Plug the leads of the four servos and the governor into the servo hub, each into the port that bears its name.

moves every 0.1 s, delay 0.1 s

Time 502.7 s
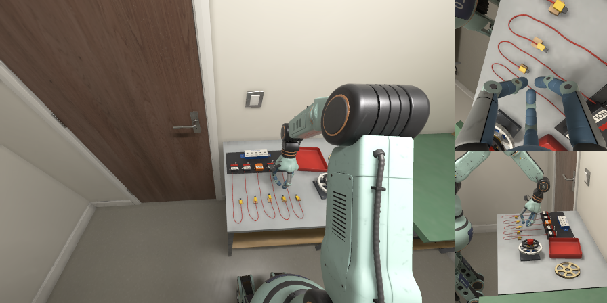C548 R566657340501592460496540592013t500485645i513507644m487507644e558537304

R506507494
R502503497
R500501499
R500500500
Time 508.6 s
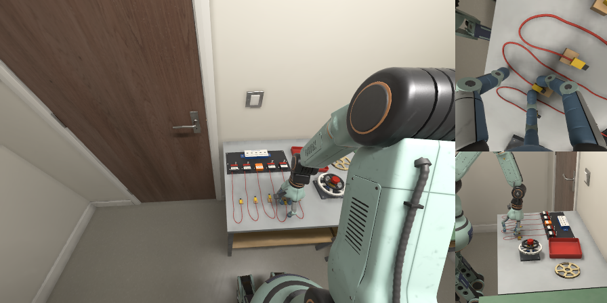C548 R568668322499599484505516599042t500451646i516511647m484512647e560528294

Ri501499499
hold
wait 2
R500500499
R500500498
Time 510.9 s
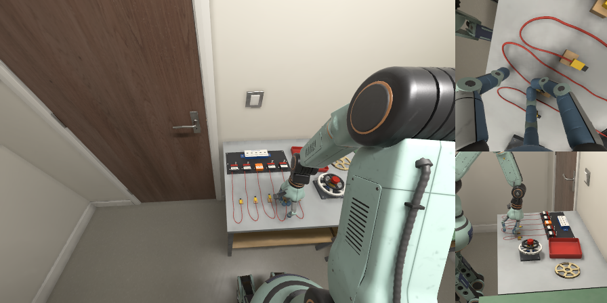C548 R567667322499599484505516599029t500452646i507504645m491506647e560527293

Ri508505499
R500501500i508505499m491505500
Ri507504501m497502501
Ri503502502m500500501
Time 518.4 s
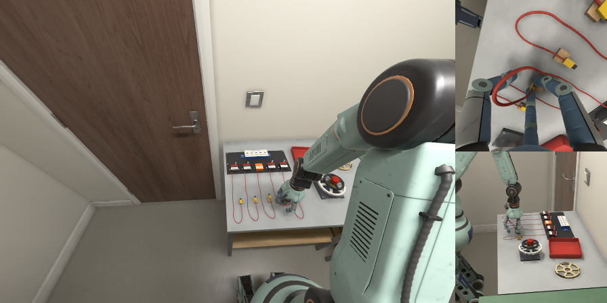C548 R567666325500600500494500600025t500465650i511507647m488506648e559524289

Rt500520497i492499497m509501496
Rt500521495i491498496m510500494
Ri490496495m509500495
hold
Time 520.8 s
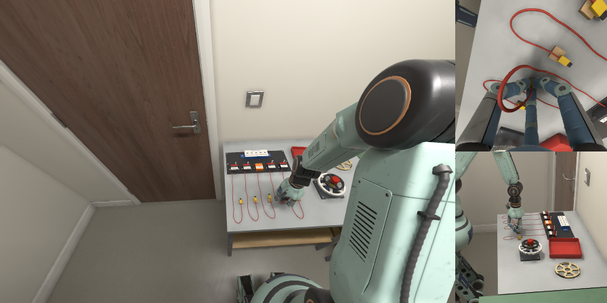C548 R567666327500600500494500600002t500491646i508506646m493505645e559524289

hold
R500498500i488491492
R500495500
R500490501
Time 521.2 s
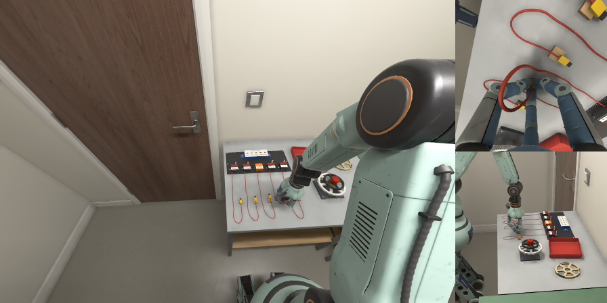C548 R567665327500600500494500600003t500491646i508506646m493505645e559524289

R500484503
R500479505
R500478507
R500483507
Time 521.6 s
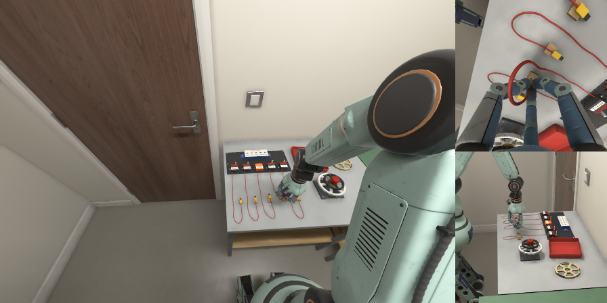C548 R567657328500600500494500600003t500491646i508506646m493505645e558521284

Ri488490492m510491493
R500499501
hold
hold
R495490509500503500500t500510494i490491493m509492494
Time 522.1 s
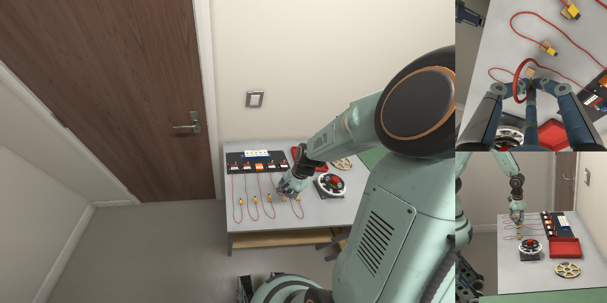C548 R567654330500600500494500600003t500491646i508505646m492504645e558519282

R489479520500505500500t500509495i492492494m507493495
R485471527500506501500t500508495i493493495m505494496
R483466532500507502500t500508496i494493496m504495497
R481466536500508501500t500508496i495494496
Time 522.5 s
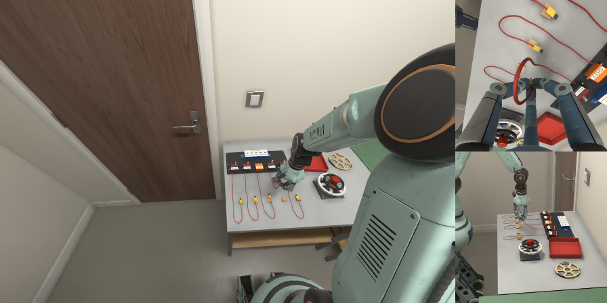C548 R563646337499600500500500600003t500490646i508505646m492504645e556518280

R480471538499508501500i494493496
R478479542499508502500t500510495i493493495m505494496
R477486545500508502500i492492495m506493496
R476494545500507501500
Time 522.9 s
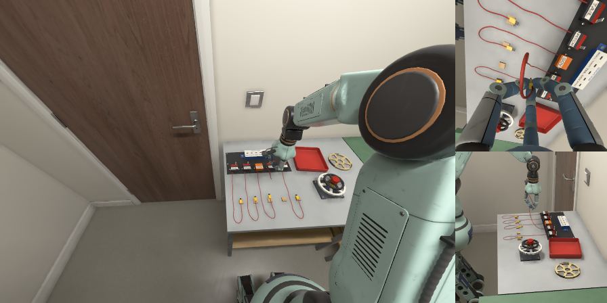C548 R554633354497600499513501599004t500490646i509505646m492504645e553520284

R475498546500507501500m506494496
R475500547501508501500i493493495m505494496
R476501547501507502500
R476502546501506502500
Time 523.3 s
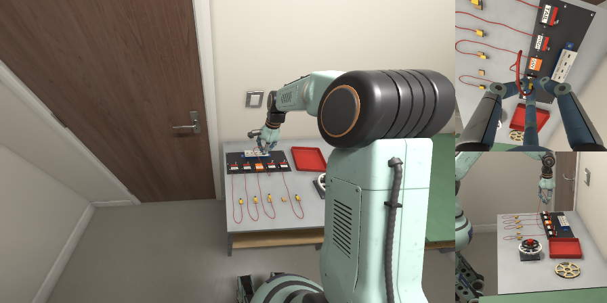C548 R543632374496600499524502597003t500490646i508505646m492504645e549530297

R476505545501506501500
R479518540500506501500
R483531531500505501500
R491535519501503501500
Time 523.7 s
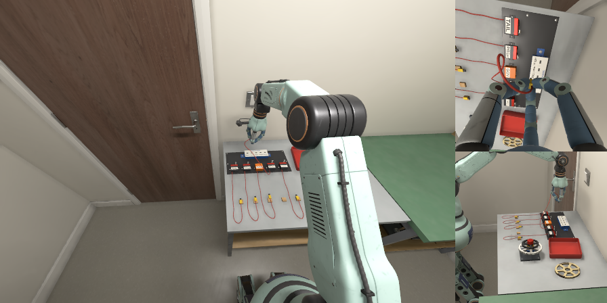C548 R532635393494600499533503594003t500490646i508505646m492504645e545547311

R497531507
R500525501i494492495m504495497
R500520500501501500500t500507496i497495497m501497499
R500514500
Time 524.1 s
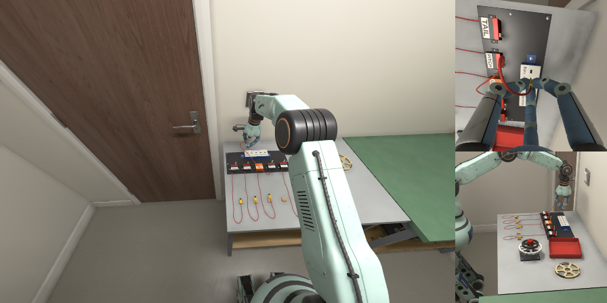C548 R530649398494600499535503593003t500490646i508505646m492504645e543557317

R500508500t500508496
R500503500i496494497
hold
R500500500
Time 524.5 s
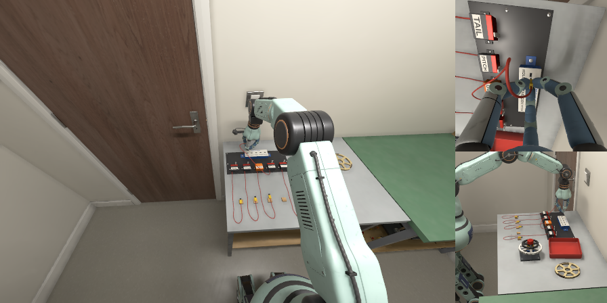C548 R530653398494600500536503593004t500490646i509505646m491504646e543558318

hold
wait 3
R500506500500499498500
R499512500500499497500
R499511500500499498500
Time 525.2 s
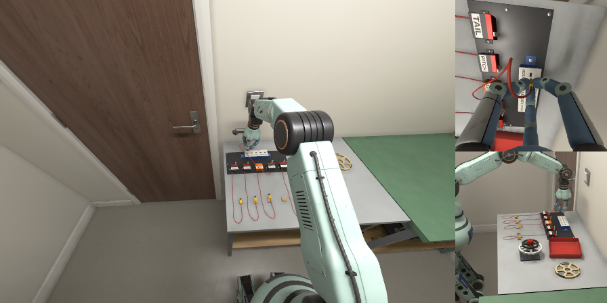C548 R530654398495600500536502593004t500490646i509505646m491504646e543559318

R500508500
hold
R500502500
hold
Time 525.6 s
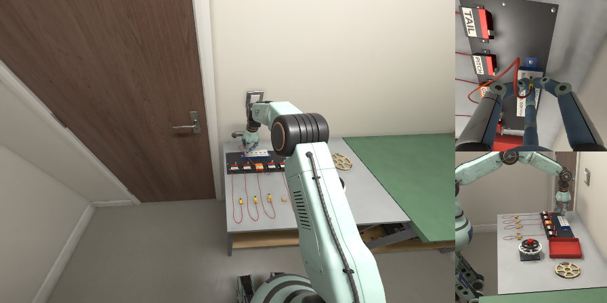C548 R530658398497600500535502594004t500490646i509505646m491504646e542561319

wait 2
R500501500
R500503500
R500504500
R500503500
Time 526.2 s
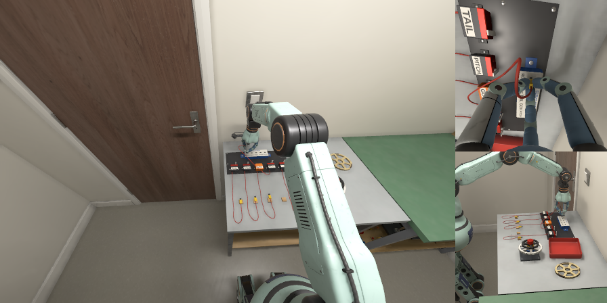C548 R530659398497600500535502594004t500490646i509505646m491504646e542561319

R500503500
R500504500
hold
Rt500509495i495493496m503498498
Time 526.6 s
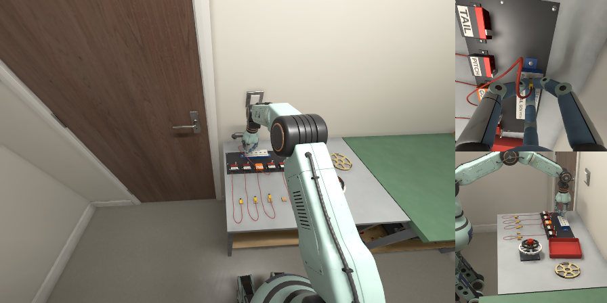C548 R530660398496600500535501594004t500490646i509505646m491503646e542562320

Rt500510495i494492496m505497498
Ri493492495m506496497
hold
Rm505496497
hold
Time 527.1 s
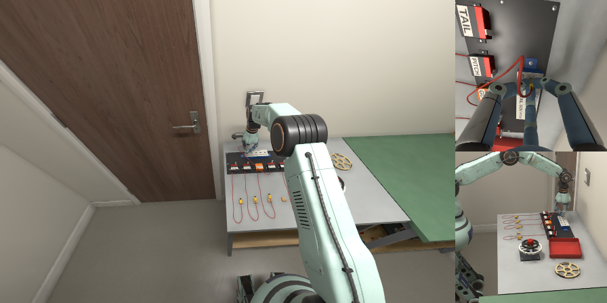C548 R530660398496600500535501594003t500491646i509505646m492504646e542562320

hold
Rt500514492i488488491m511493493
Rt501517490i484485487m515490489
Rm515490489
Ri484485487
R500503500t501517490m514491491
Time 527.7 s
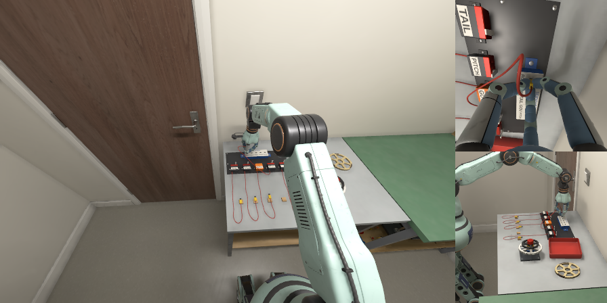C548 R530660398497600500535501594002t500491645i509505645m493503645e542562320

R500504500
R500505500
R500505500
hold
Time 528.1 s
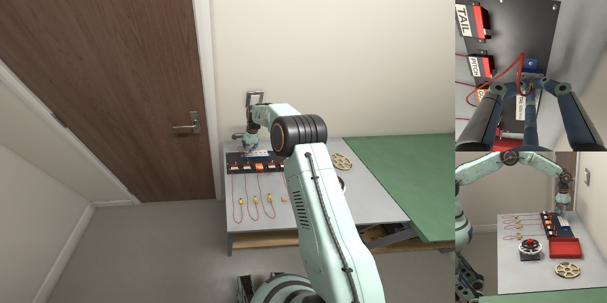C548 R530661399496600500535501594002t500491645i509504645m493503645e542562320

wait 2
R499502500
R499501500
R500501500t501518489m514492491
hold
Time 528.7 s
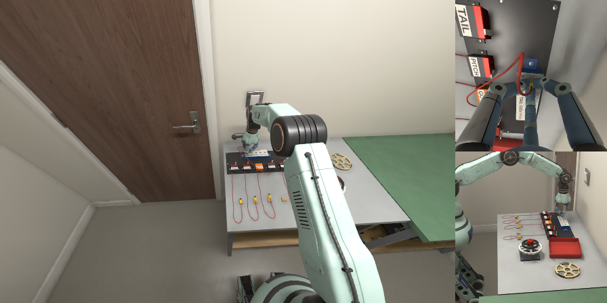C548 R530661398497600500535501594002t500491645i509504645m493503645e542562320

hold
Rt501516490i485488489m512493492
Rt500507496i493493496m506497497
Rt500499500i501500500m499500500
Rt500497500i502501500m498501500
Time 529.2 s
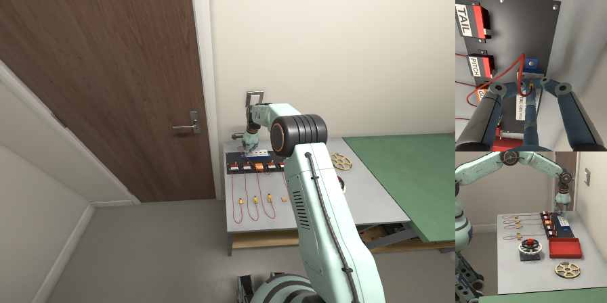C548 R530661398497600500535501594003t500490645i509505646m492503645e542562320

Rt500497500i502501500m498501500
Rm498501500
Ri501500500
hold
hold
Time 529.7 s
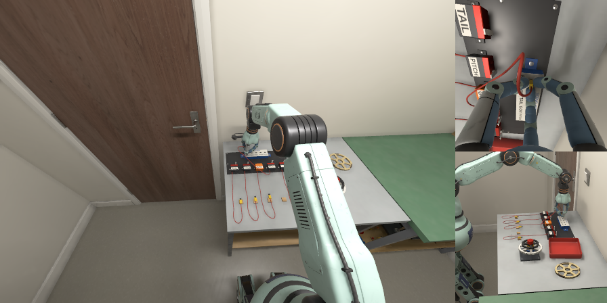C548 R530661398496600500535502594009t500487646i511506646m490505645e542562320

R500495500500495499500
R499490500500488499500
R499490500501486499500
R500493500501487499500
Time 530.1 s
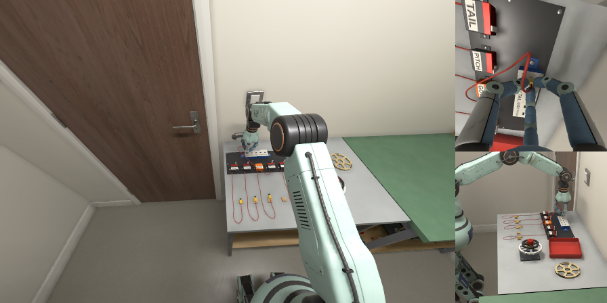C548 R530658398498600500524501597009t500487646i512506646m490505645e542561319

R500496500500487499500t500499500i501500500m498501500
R499497501500487499500t500498501i501501501m498502501
R499497501500487499500m498502501
R500496500500488499500i501501501
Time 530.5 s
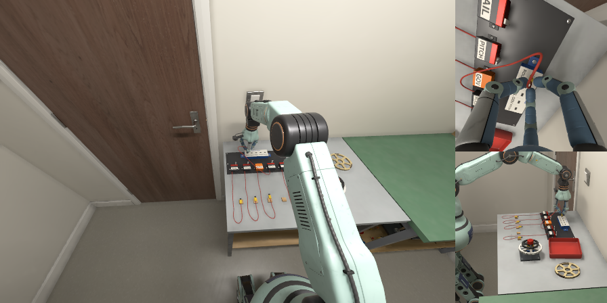C548 R529656399499600500504500600012t500486646i512507646m488506646e541560319

R500497500500492499500m499501501
R500499500500496500500
R500501500500499500500
R500500500
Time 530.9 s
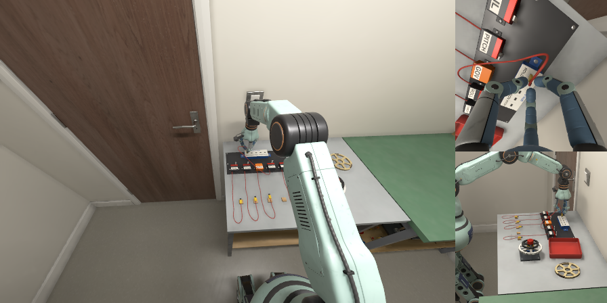C548 R529655399500600500494500600014t500485646i513507647m487507647e541560319

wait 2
R499500500t500502500i498499500m503499500
R498501500t500505500i495498500m505498500
Ri495497500m505497500
Rt500505500i495497500m505497500
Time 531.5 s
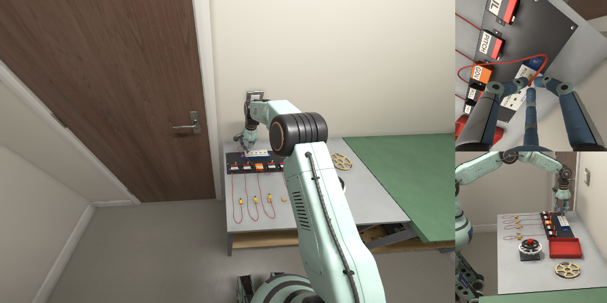C548 R529655399500600500494500600010t500487647i511506647m489506647e541560319

R500501500t500505500i495497500m505497500
R500502500t500505500i495497500m505497500
R501504499t500505500i494497499m506497499
R502506499i498498499m507496499
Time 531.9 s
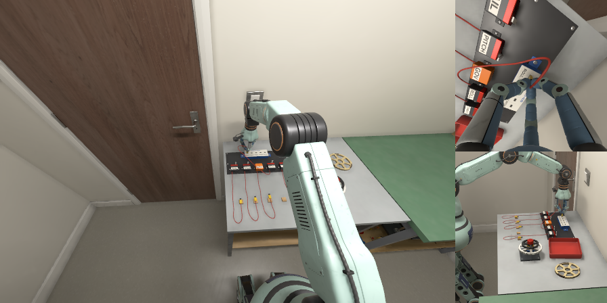C548 R529656399500600500494500600000t500492647i507504648m493504648e541560319

R502508500t500507497i491495495m508495495
R501510500t500512494i485492491m514492491
R500511500t500515492i480490488m517490488
R500511499i481491489
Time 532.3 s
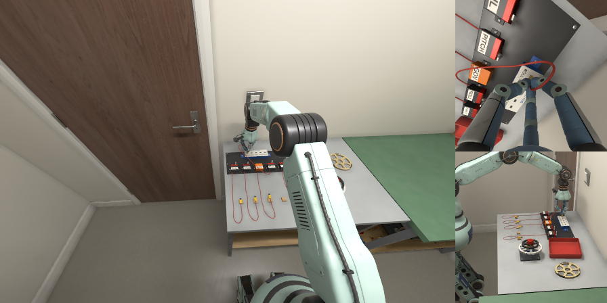C548 R529657399500600500494500600000t500493648i507503648m495502648e541561319

hold
hold
R499509500
R499508500
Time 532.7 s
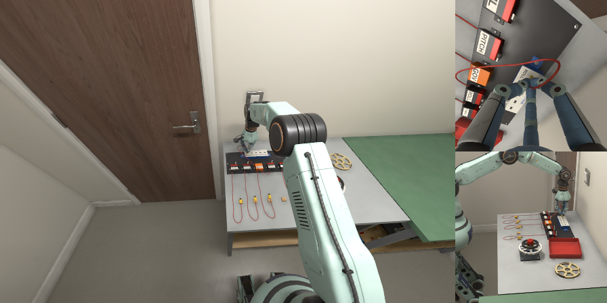C548 R529658399500600501494499600000t500493648i506502647m496502647e541561319

R499504500
R500499500
R500498500
hold
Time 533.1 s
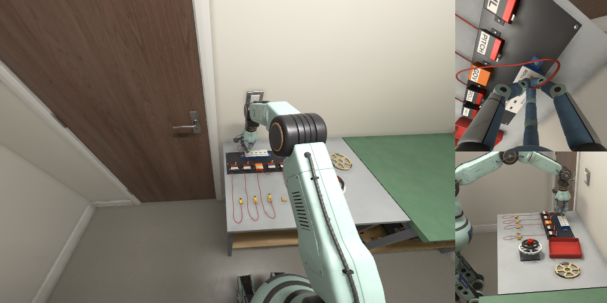C548 R529657398500600500494500600000t500493648i506502647m496503647e541560319

hold
Rt500512493i484492491m514492491
Rt500507495i490495494m508495494
Rt500496497i501502497m497501497
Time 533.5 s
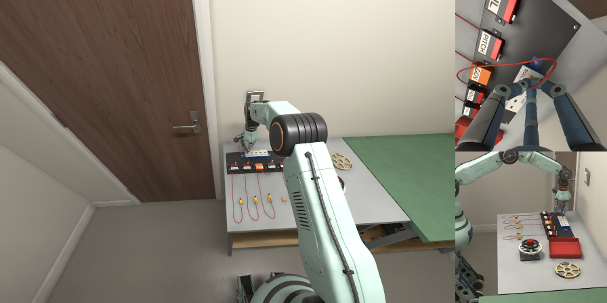C548 R529657398500600500494500600000t500493648i506503648m496503648e541560319

Rt500489499i509507499m489506499
Rt500488500i511508500m488508500
Rt500489501m490506501
Rt500495500i504503500
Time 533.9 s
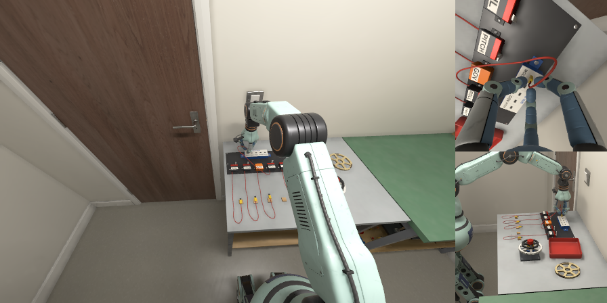C548 R529657398500600500494500600018t500482647i514508646m486508646e541560319

Rt500500499i501501500m498501500
Rt500502500
hold
R500499500
R500494500
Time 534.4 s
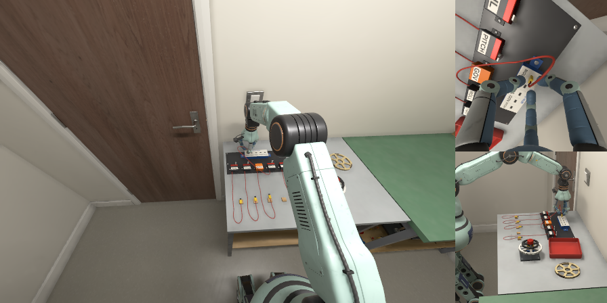C548 R529657398500600500494500600023t500481646i516510646m483510646e541560319

R500486500
R500476500
R501467499
R505460494498500500500
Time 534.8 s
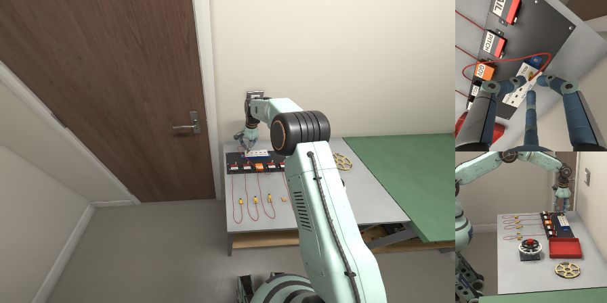C548 R529651398500600500494500600023t500481647i516510646m483510646e541558317

R512459487495500500500
R522470477494500500500
R530485468493500500500
R533494463492500499500
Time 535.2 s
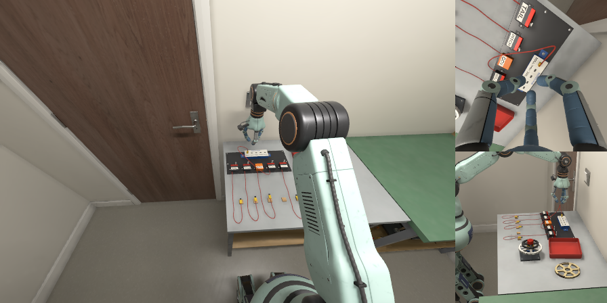C548 R535635392500600495494505600023t500481647i516510646m483510646e544548312

R535498462491500499500
R535500463491500499500
R535501463490500499500
R535504462491500499500
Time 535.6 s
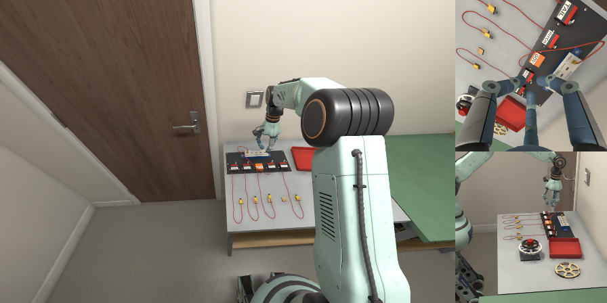C548 R550633376501599483494517598023t500481647i516510646m483510646e551539305

R534508463492500500500
R532515465492500500500
R531522467492500499500
R529528469493500499500
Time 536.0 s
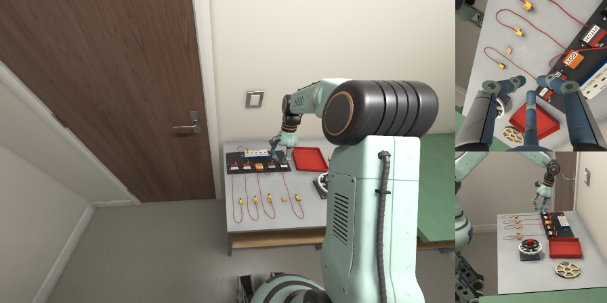C548 R565637359501596471494529596023t500481647i516510646m483510646e557534301

R527532471494500499500
R526533471495500499500
R526532472495500499500
R521527478496500499500
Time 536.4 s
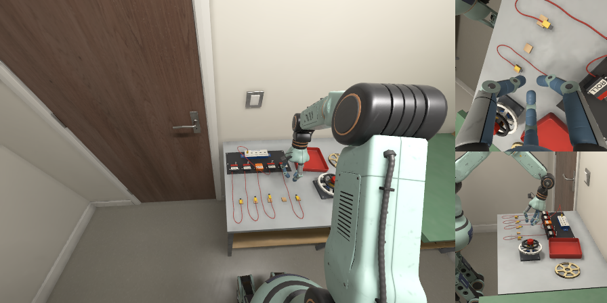C548 R577650346502593463495538593023t500481647i516510646m483510646e563536303

R514519485497500500500
R510512490
R506508493
R503504496
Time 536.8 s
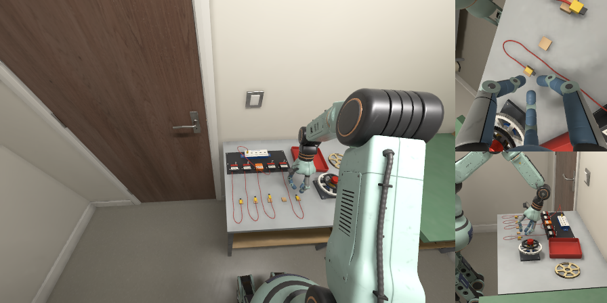C548 R585659338502591458495542591023t500481647i516510646m483510646e567540305

hold
hold
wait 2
R498502499t500505500i496497500m504498500
R497504499
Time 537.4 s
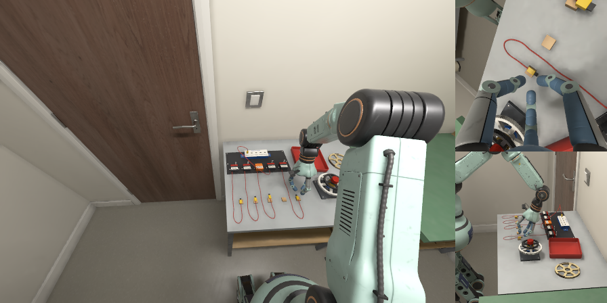C548 R585660337502591458495542591022t500481647i516510647m483510646e568540305

R496505498t500505500i496497500m504498500
R496505498t500505500i496497500m504498500
R496505498t500504500i496498500m504498500
R497505499m504498500
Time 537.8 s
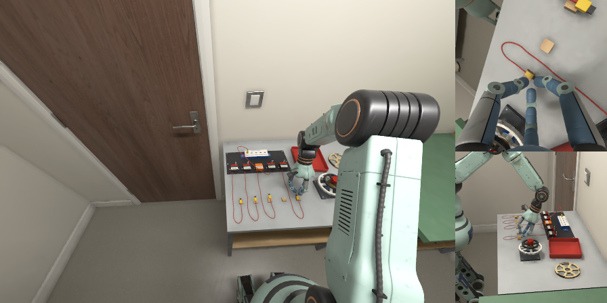C548 R584662336502591458495542591010t500488647i512506647m488507646e567540306

R498505499t500503498i496498498m503498498
R499506498t500508496i491495495m509495495
R500506498t500502499i497498499m502498499
R500505498t500504499i494497497m505497498
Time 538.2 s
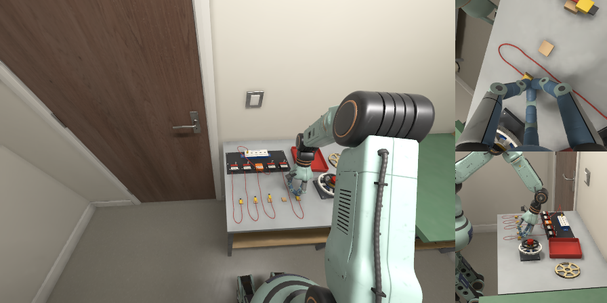C548 R583665335502591458495542591000t500493645i507504645m493504644e567541306

R500502496t500501500i498499499m501499500
R501500493t500498501i502501501m499501501
R501500492
R501500492
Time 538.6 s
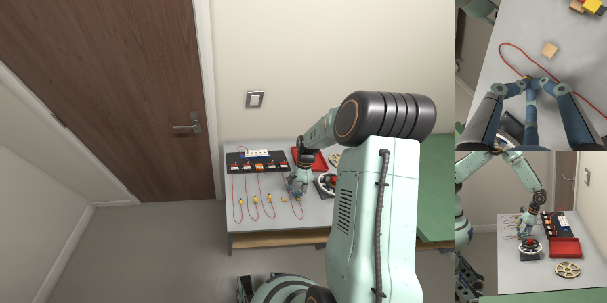C548 R583666333502591458495542591002t500491646i508505646m492505646e567541306

R501500492m499500501
R501500492
R500500492
R500500492
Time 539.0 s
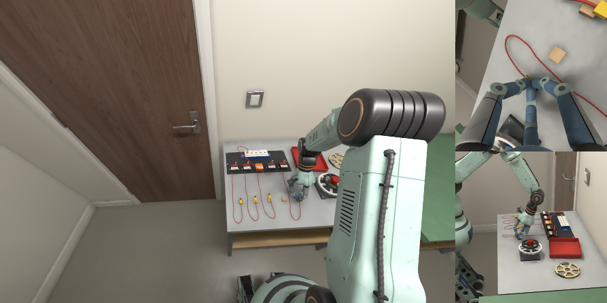C548 R584666329502591458495542591004t500490646i508505646m491505646e567539305

R501500495
hold
hold
hold
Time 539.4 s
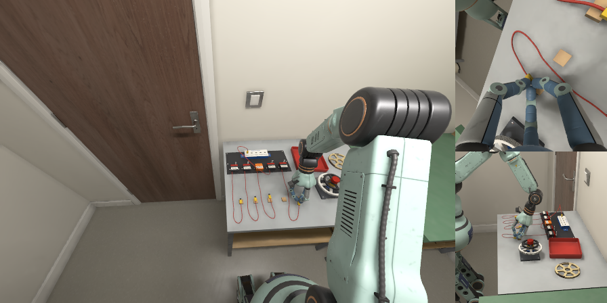C548 R584666328502591458495542591004t500490646i508505646m491505647e567539304

Rt500486500i508505500m492505500
hold
Rt500485500
Rt500481501
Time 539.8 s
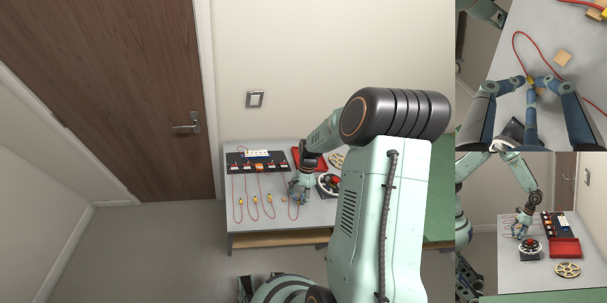C548 R584666328502591458495542591021t500478646i514509646m485509646e567539304

Rt500479500
Rt500480500m498501501
hold
Rm498501501
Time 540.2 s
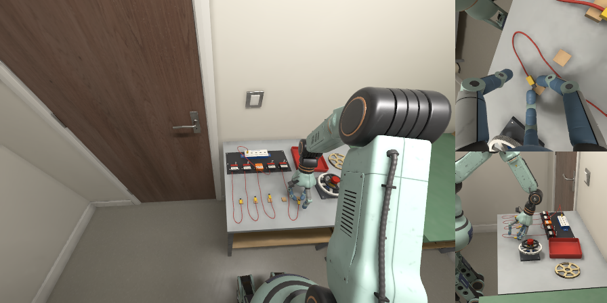C548 R584666328502591458495542591039t500455647i516510646m484509646e567539304

Rm498501501
hold
Rm497501501
Rm497502501
hold
R499501497505505499500m498502501
R499501494510511499500m499502501
R499501491512513499500m500502501
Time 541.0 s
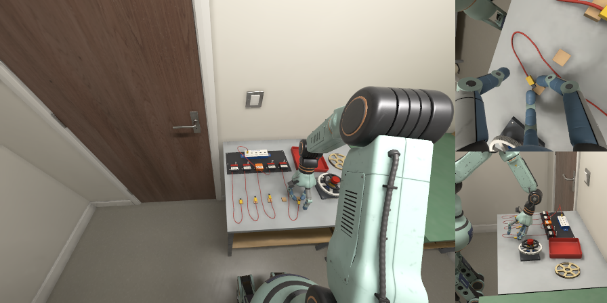C548 R584666327501592461498539592042t500452647i516510646m483509647e567537303

R498501491512513499500m500502501
R498501492512513499500m501500501
R498501493511512499500m501499500
R499502494507507499500m501498499
